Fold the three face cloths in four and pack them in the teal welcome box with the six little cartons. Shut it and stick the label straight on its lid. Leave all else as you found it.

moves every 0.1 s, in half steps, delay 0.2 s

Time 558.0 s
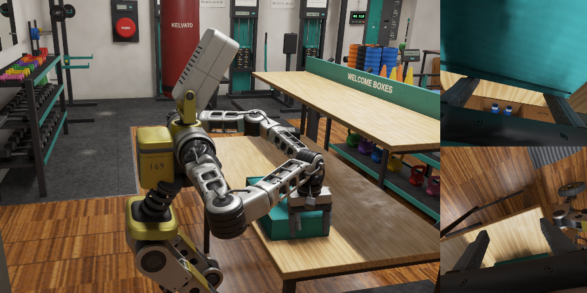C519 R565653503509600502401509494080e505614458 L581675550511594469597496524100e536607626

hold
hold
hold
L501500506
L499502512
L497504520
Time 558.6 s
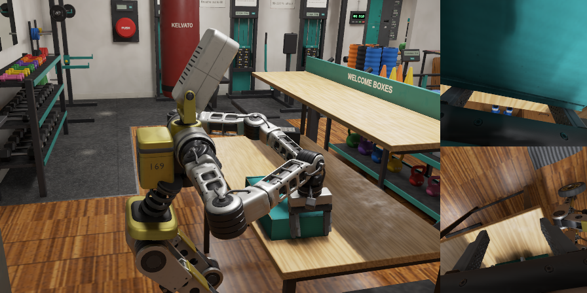C519 R565653503509600502401509494080e505614458 L581680549511595469597497523100e536610624

L494502525
L492502533
L492502541
L490502549
L487502552e502484552
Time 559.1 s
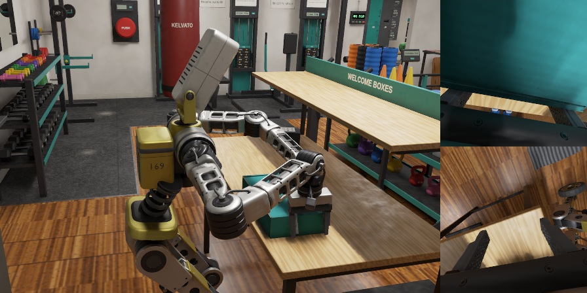C519 R565653503509600502401509494080e505614458 L580680555511595469597497523100e537609631

L488500557e499482553
L488500559e496486557
L487500561e494488558
L487500563e489484561
R500500500 L486500567
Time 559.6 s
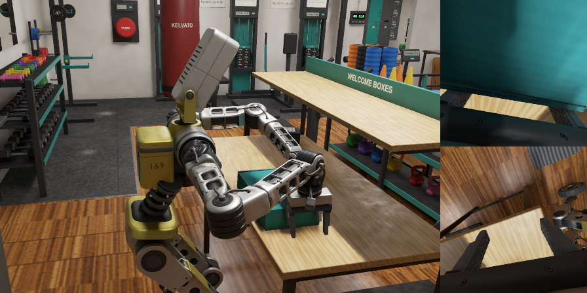C519 R565653503509600502401509494080e505614458 L577680569511595469597497524100e537605645

L483500568
L485502570
L485502570
L484502574e475490562
L483500576e471488561
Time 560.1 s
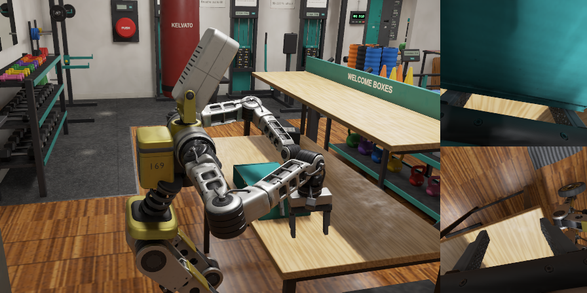C519 R565653503509600502401509494080e505614458 L572680588511594469597497524100e532602665

L483500578e466492564
L483500578e464500561
L483502578e460500560
L482502580e457500559
L482502582e453502558
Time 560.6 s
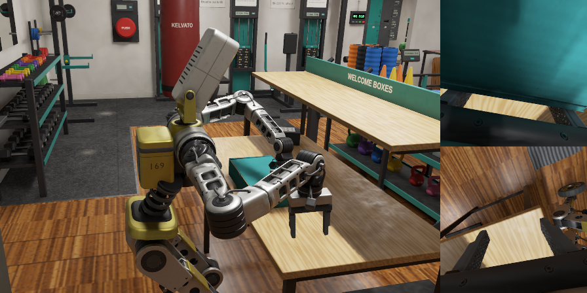C519 R565653503509600502401509494080e505614458 L568680607511594469597497524100e525600678

L482502582e452500552
L482502580e451502548
L483500578
L483500578
L485500579
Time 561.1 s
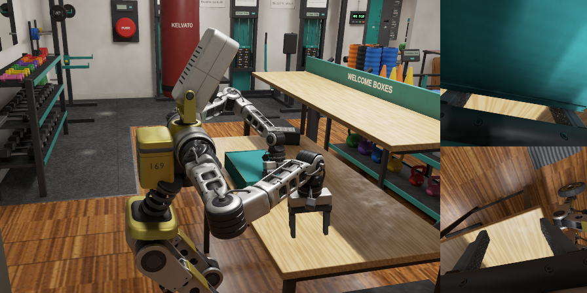C519 R565653503509600502401509494080e505614458 L564680628511595469597497524100e512600693

L483502576
L484502574
L484502572e453502525
L484502572
L485500568
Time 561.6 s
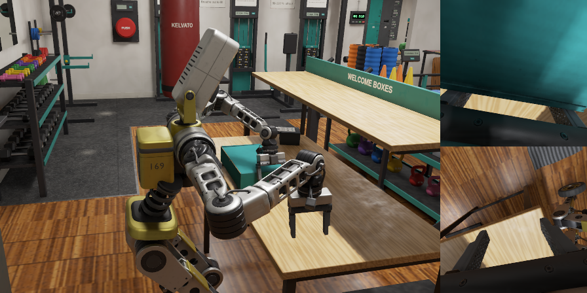C519 R565653503509600502401509494080e505614458 L559680649511594469597497524100e497603704

L486500567
L487500563
L487500561
L489500555
L489500553e473500508
